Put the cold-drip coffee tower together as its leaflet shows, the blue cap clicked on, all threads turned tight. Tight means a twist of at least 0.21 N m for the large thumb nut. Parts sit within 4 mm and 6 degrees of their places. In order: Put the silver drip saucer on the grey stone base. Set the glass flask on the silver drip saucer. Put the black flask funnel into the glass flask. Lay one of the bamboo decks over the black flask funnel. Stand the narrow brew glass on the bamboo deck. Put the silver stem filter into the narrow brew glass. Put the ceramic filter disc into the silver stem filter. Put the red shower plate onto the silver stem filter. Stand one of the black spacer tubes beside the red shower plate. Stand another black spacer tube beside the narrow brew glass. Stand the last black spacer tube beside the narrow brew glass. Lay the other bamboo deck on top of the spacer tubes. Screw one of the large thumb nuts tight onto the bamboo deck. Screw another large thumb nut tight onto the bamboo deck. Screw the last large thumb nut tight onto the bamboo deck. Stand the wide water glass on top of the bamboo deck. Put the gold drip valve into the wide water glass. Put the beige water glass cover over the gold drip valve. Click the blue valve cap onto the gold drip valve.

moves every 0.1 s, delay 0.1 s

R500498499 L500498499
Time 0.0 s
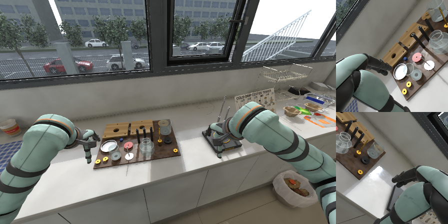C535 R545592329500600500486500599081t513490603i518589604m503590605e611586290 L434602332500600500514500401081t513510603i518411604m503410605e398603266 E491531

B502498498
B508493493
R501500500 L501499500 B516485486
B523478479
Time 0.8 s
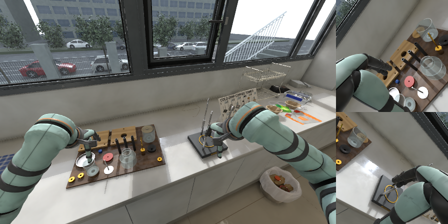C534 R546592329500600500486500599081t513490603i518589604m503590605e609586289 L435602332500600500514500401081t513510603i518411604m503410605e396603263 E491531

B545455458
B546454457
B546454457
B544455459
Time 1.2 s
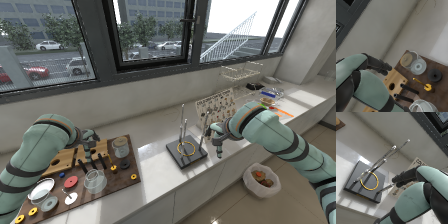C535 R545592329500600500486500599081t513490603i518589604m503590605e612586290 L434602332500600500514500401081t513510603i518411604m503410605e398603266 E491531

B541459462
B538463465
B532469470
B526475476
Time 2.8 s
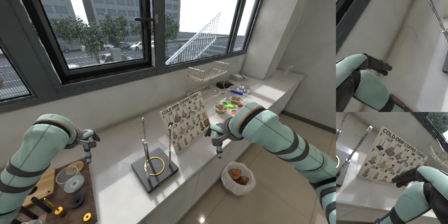C535 R545592329500600500486500599081t513490603i518589604m503590605e611586290 L434602332500600500514500401081t513510603i518411604m503410605e397603266 E491531

E504502
E524510
E555523
E584536
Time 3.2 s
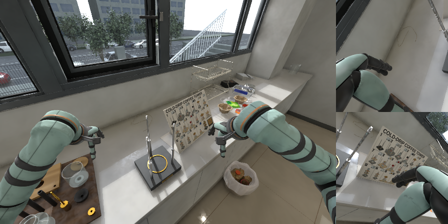C536 R551592327500600500492500600081t513490603i518589604m503590605e614585284 L440601336500600500509500400081t513510603i518411604m503410605e400603272 E494533

E599543
E594541
E568529
hold
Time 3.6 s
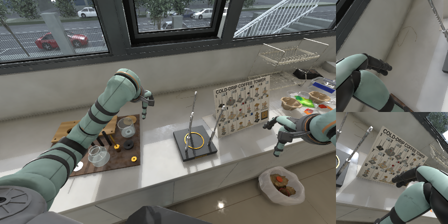C546 R586588301500600500531500595081t513490603i518589604m503590605e628582237 L487597352500600500469500405081t513510603i518411604m503410605e425599310 E517543

hold
hold
hold
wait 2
L498499499m500501500
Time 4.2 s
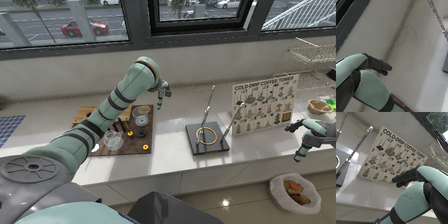C548 R592587294500600500539500592081t513490603i518589604m503590605e628581227 L498597354500600500461500408081t513510603i518411604m503410605e433598316 E522545

L490501498501500500500t500494501i500506501m500506500
L479504498501499499500t500489501i500511501m500512500
L466508497502499499500t500489501i500512501m500512500
L456511497503499499500t500488500i500511500m500512500e469517471
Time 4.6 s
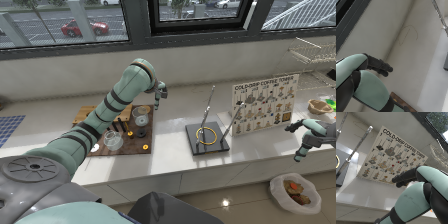C548 R591588294500600500539500592081t513490603i518589604m503590605e628581227 L493598353500600501462501408076t513505604i518417605m503416605e428600314 E522545

L451512497503498499500t500489500i500511500m500512500e469518465
L450513497503498499500t500488500i500511500m500512500e469516461
L450513497503498499500t500488500i500511500m500512500e472514458
L450513497503498500500t500489500i500512500m500512500e476512458
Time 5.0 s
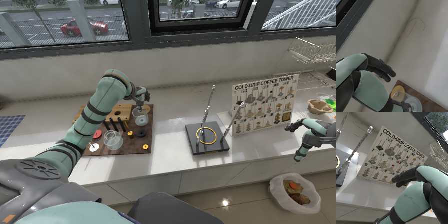C548 R592587294500600500539500592081t513490603i518589604m503590605e628581227 L473604353503600505463506407048t513491605i518431606m504431605e414607299 E522545

L450513497503498500500t500490500i500512500m500511500e480511457
L450513497504498499500t500491500i500506500m500505500e484510457
L450513497504498499500t500497500i500504500m500504500e488508459
L450514497503498500500t500496500e492507463
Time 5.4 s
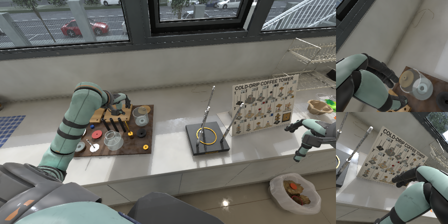C548 R592588294500600500539500592081t513490603i518589604m503590605e628581227 L451610353504599511466511407023t513479605i518444606m504444605e405612280 E522545

L450513497503498500500t500494498i500506498m500503499e495505466
L450513497503498500500t500498500i500501500m500501500e496504470
L450513497504498500500e498503473
L450513497504498499500e499503477
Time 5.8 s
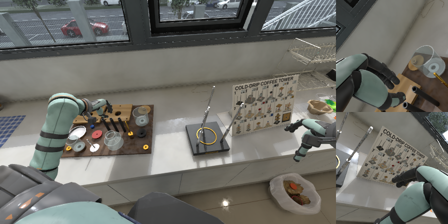C548 R592588294500600500539500592081t513490603i518589604m503590605e628581227 L429616352506599515469516406015t513474604i518448605m504446605e401614264 E522545

L450513497503497500500i500499500e500501482
L451513496503497500500e499500486
L451513496504498500500e499500490
L450513497504498500500e498499495
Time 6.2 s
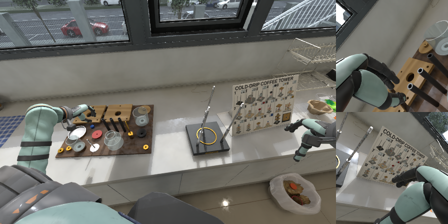C548 R592588294500600500539500592081t513490603i518589604m503590605e628581227 L406623352507598520472521406017t513476605i518446605m504446605e401615256 E522545

L450512497503498500500e497498499
L451513497503498500500e496497503
L451513497504498500500e496496506
L451514497504498500500e495495510
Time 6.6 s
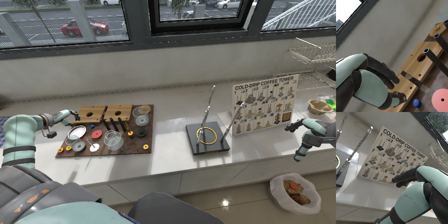C548 R592587294500600500539500592081t513490603i518589604m503590605e628581227 L384629351507596526475527407018t513476605i518446605m504446605e399613255 E522545

L455520498503498500500e496496514
L461527498502498500500e498497517
L473534499
L485537499501499501500
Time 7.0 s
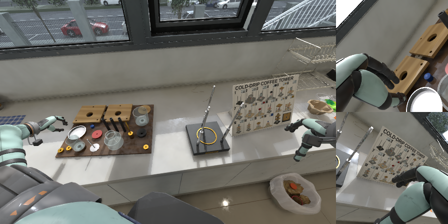C548 R592587294500600500539500592081t513490603i518589604m503590605e629581227 L364639351508595531477532408018t513476605i518446605m504446605e398612261 E522545

L494530500
L499519500
L501508499
L501501499
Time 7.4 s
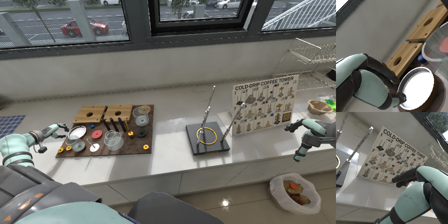C548 R592587294500600500539500592081t513490603i518589604m503590605e628581227 L359653351508595532478533408018t513476605i518446605m504446605e400612266 E522545

hold
hold
L501498499
hold
L501501498
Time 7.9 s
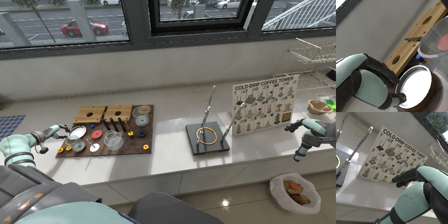C548 R592587294500600500539500592081t513490603i518589604m503590605e628581227 L360654351508595531478532408018t513476605i518446605m504446605e400613266 E522545

L503506496
L504511496
L504515496
L503515496
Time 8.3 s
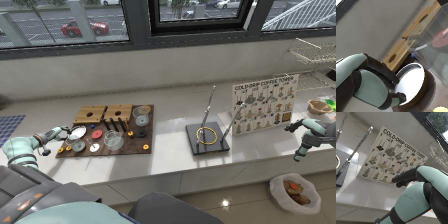C548 R592587294500600500539500592081t513490603i518589604m503590605e628581227 L361658350508595531478532408018t513476605i518446605m504446605e401614266 E522545

L502513497
L501511499
L500509499
L500505499
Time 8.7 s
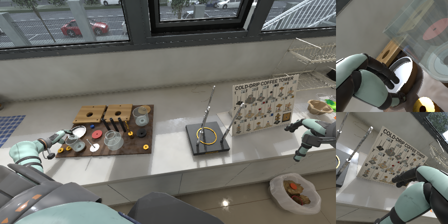C548 R592587294500600500539500592081t513490603i518589604m503590605e628581227 L361664349508595532478533408018t513476605i518446605m504446605e403614267 E522545

hold
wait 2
Lt500497500i500503500m500503500
Lt500495500i500505500m500505500
Lt500495500i500505500m500505500
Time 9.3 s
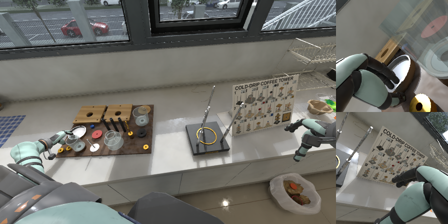C548 R592587294500600500539500592081t513490603i518589604m503590605e628581227 L361666349507595531478532408016t513475605i518446605m504446605e402614268 E522545

Lt500495500i500506500m500506500
Lt500495500i500506500m500506500
Lt500495500i500506500m500506500
Lt500495500i500506500m500505500
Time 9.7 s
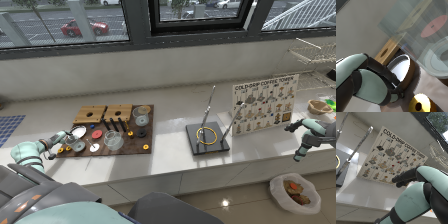C548 R592587294500600500539500592081t513490603i518589604m503590605e628581227 L361666349508595531478532408003t513469605i518453606m504453606e403614268 E522545

Lt501494498i500505498m500503498
Lt502482492i499512494m500506496
L500499499t504471483i498518489m501510493
Lt504468481i498519488m501510494
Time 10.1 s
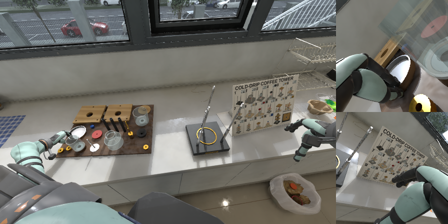C548 R592587294500600500539500592081t513490603i518589604m503590605e628581227 L361666349508595531478532408000t513468605i518457606m503456606e403614268 E522545

L500496499t504469482i497520488m500511494
L500489499t504471484m499512494
L501481499i498522489
L501471499m502512493
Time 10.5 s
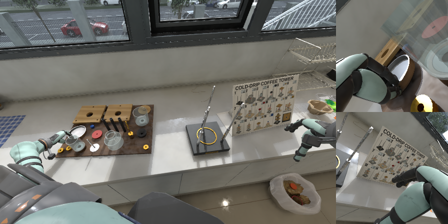C548 R592587294500600500539500592081t513490603i518589604m503590605e628581227 L361664349508595531478532408000t512465604i518456605m502456605e403614267 E522545

L502462499
L508455500501502500500e495498488
L516452503501503499500
L525455505500504499500
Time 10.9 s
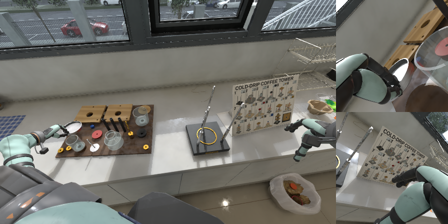C548 R592587294500600500539500592081t513490603i518589604m503590605e629581227 L363649349507595531477532408000t512465604i517456606m501457605e401614262 E522545

L533461507500506500500
L539467510501507500500i498522487
L543472511501507499500
L545475511500508499500e502501505
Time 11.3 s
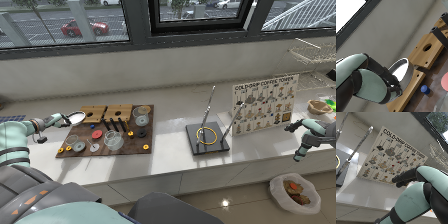C548 R592588294500600500539500592081t513490603i518589604m503590605e628581227 L376632353509595530470532410000t512465604i517456606m501457605e399613258 E522545

L545476511500508499500
L545475511501508499500
L546476510501508499500
L547479510500508499500
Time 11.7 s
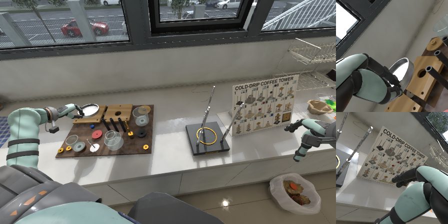C548 R592588294500600500539500592081t513490603i518589604m503590605e628581227 L396622358512595529460532414000t512465604i518456605m501457605e399612261 E522545

L548481509500509499500e502500516
L549485507501509499500e506503516
L551489505501509499500e507503515
L552493502500509499500e509504514
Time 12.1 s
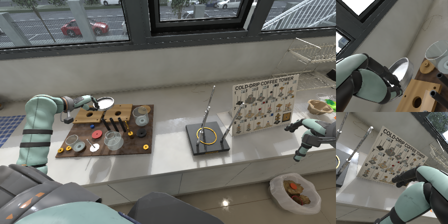C548 R592587294500600500539500592081t513490603i518589604m503590605e628581227 L417615361516595527450532419000t512465604i518456605m501457605e399612267 E522545

L551497500500509499500e512506513
L551502499500509499500e515508512
L551506497501508500500e517510510
L550511495501508500500e520512507
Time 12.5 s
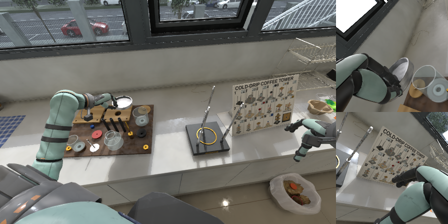C548 R592587294500600500539500592081t513490603i518589604m503590605e628581227 L440615362520595525440532427000t512465604i518456605m501457605e404615272 E522545

L548513493500508499500e522513505
L547514492500508499500e524512504
L548516492500508499500e525512503
L547516492500508499500e525511503
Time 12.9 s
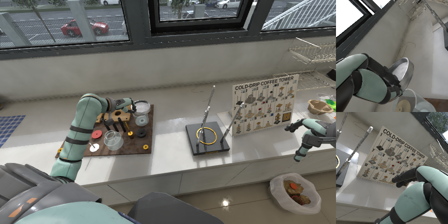C548 R592587294500600500539500592081t513490603i518589604m503590605e628581227 L462621359523595522432532434000t512465604i518456605m501457605e414620274 E522545

L547517492500508500500t503470483i498522487m503512493e526510503
L547516492501508500500e527509503
L547516492501508500500e527508503
L546516492500508499500e527507503
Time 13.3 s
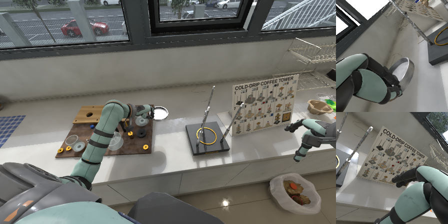C548 R592588294500600500539500592081t513490603i518589604m503590605e628581227 L483629355525595519424532443000t512465604i517456605m503456605e425625275 E522545

L546516492500508499500e527506503
L547516492500508500500e528504504
L547516492500508500500e525502506
L546516492500508499500e516499511
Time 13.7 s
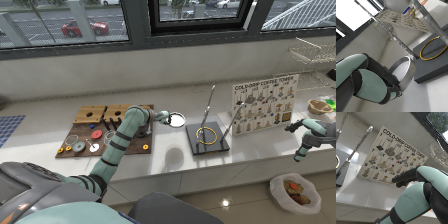C548 R592587294500600500539500592081t513490603i518589604m503590605e628581227 L505637352528595516418532453000t512465604i517457605m504456605e438627277 E522545

L546516492500507499500e514497514
L546516493500507500500e513495518
L546516493501508500500e516493518
L543515493501508499500e516492520
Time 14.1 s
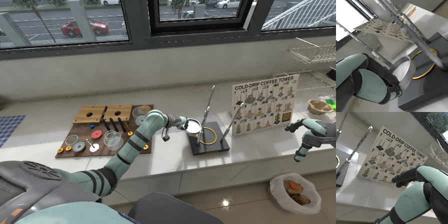C548 R592587294500600500539500592081t513490603i518589604m503590605e628581227 L526645348529595512413532463000t512465604i517457605m504456605e445626283 E522545

L539513493500506499500t505471484m501512493e513490522
L529510495500504499500e509491519
L518506497500503499500
L507502498
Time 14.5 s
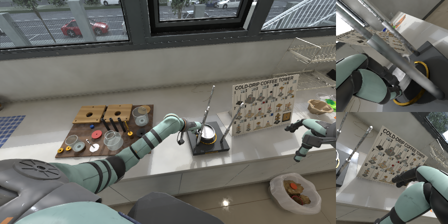C548 R592587294500600500539500592081t513490603i518589604m503590605e628581227 L542652345530595510410532471000t512465604i517457605m502456605e451622291 E522545

Lm503513492
hold
hold
hold
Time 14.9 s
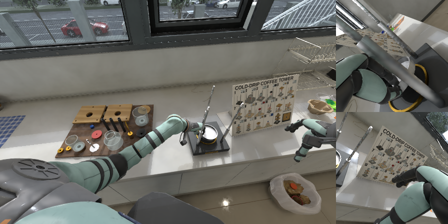C548 R592587294500600500539500592081t513490603i518589604m503590605e628581227 L545653345531595509409532473000t512465604i517457605m503456605e453622292 E522545

Lm501512493
hold
L498497499
hold
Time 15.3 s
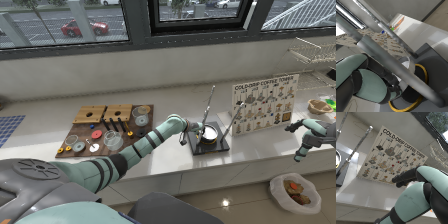C548 R592587294500600500539500592081t513490603i518589604m503590605e628581227 L545653345531595509409532473000t512465604i517457605m502456605e452622292 E522545

Lm503513492
hold
hold
L499502499
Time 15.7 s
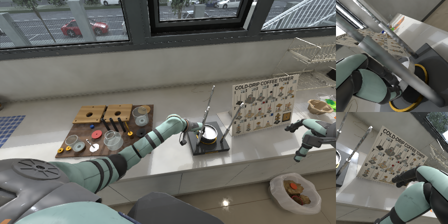C548 R592587294500600500539500592081t513490603i518589604m503590605e628581227 L545653345531595509409532473000t512465604i517457605m502456605e452622292 E522545

L499506499
L499507499
L499506498
L498507498
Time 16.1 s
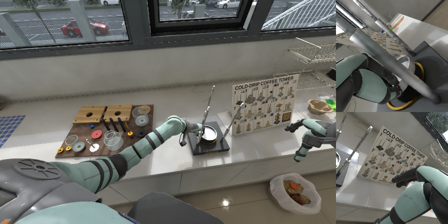C548 R592587294500600500539500592081t513490603i518589604m503590605e628581227 L545655345531595509409532473000t512465604i517457605m503456605e452622291 E522545

L498506499
L499505499
L499504499
L499503500
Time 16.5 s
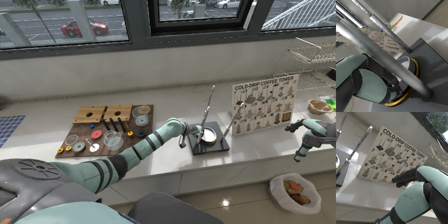C548 R592587294500600500539500592081t513490603i518589604m503590605e628581227 L545659344531595509409532473000t512465604i517457605m503456605e452622291 E522545

L499503500
hold
hold
hold
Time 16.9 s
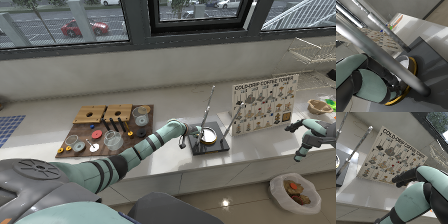C548 R592587294500600500539500592081t513490603i518589604m503590605e628581227 L545660345531594510410533473000t512465604i517456605m503456605e453622291 E522545

Lt502485494i499512495m501507497
Lt499500500i500501500m500501500
Lt500501500i500499500m500499500
Lt500502500i501499499m500499499
Lt500503500i500499499m500498499
Lt500504500i500498499m500498499
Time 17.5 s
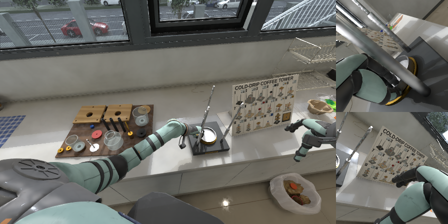C548 R592587294500600500539500592081t513490603i518589604m503590605e628581227 L545660345531594510410533473000t512465603i517454606m502454606e453622291 E522545

L499501499t500510501i501494500m500493500
Lt501512502i501493500m501493500
Lt501513502i501496500m501496500
Lt501514503i500499500
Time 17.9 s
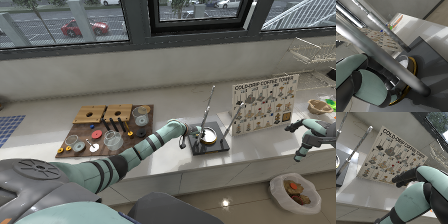C548 R592587294500600500539500592081t513490603i518589604m503590605e628581227 L545660344531594510410533473007t512467602i518448605m503447605e453622291 E522545

Lt502515503
Lt502516503
Lt502517503
Lt502518504
Lt503519504
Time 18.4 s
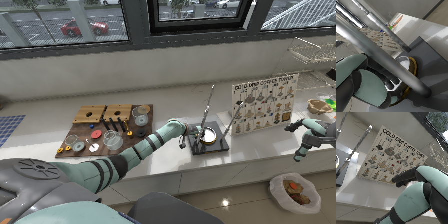C548 R591587294500600500539500592081t513490603i518589604m503590605e628581227 L545660344532594510410533473009t512469602i517448605m503447605e453622291 E522545

L497498499t503527502i500493500m500493500
L497490499t502528500i500487500m500487500
L492483499t500524498i500482500m500485500
L483482499499499501500t498513498i500481500m500483500
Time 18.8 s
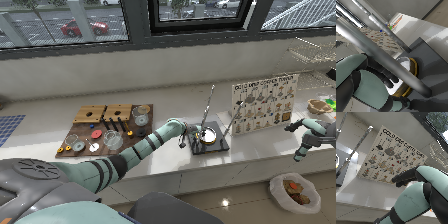C548 R592587294500600500539500592081t513490603i518589604m503590605e628581227 L545658344531595509409532473037t515491605i518442605m503442605e452622291 E522545

L473482498499499502500t498503500i500485500m500485500
L462480498499499503500t499498501
L456478498499498503500t499497501
L454478498499498503500e466495497
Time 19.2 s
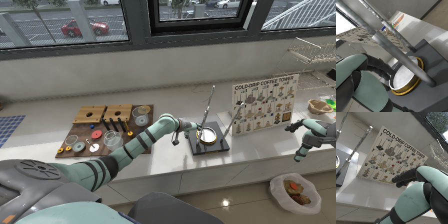C548 R591587294500600500539500592081t513490603i518589604m503590605e628581227 L533650344528596509409529471067t513502604i518423605m503423605e442622290 E522545

L454477499498499504500e466493499
L454476498498499504500
L454477498498498503500
L455476498498498503500
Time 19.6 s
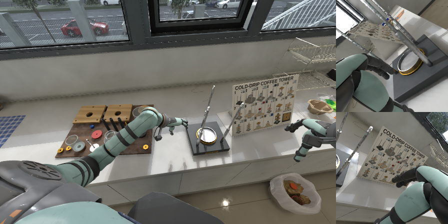C548 R592587294500600500539500592081t513490603i518589604m503590605e628581227 L513640344523597508408524468066t513500605i518422605m503422605e426619290 E522545

L454476498498499504500
L453477498498499504500e465479497
L453479498498498503500
L453481498498498504500
